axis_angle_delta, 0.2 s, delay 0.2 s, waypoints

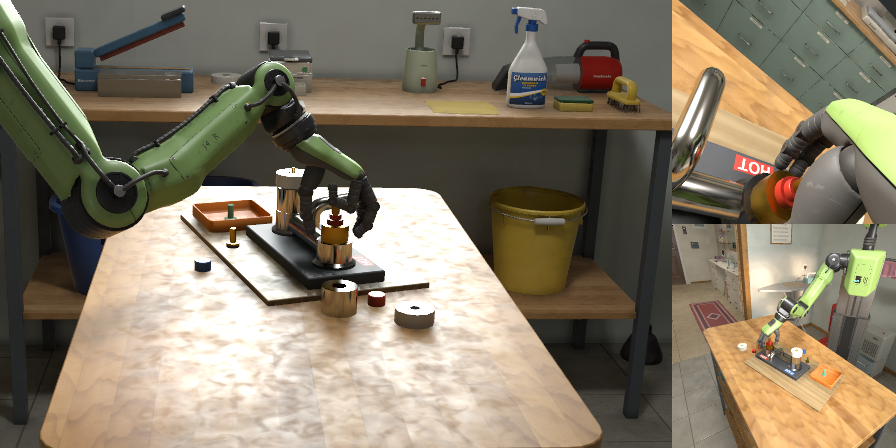R 544 -377 85, -6 -8 -99, 79 -61 0, 53, tips 15 12 124, 23 80 125, 6 81 126, -10 41 59. Base. Camera -502 -1512 547, 65 70 -28, 74 -67 4

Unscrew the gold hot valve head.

position: 2.0 -0.1 0.0; rotation: 0.38 -0.37 -0.85 7.7; gripper: 5.4; thumb: 0.0 0.0 0.0; index: 0.0 0.2 0.0; middle: 0.0 0.1 0.0; ring: 0.0 -0.1 0.6
base: 0.0 0.0 0.0
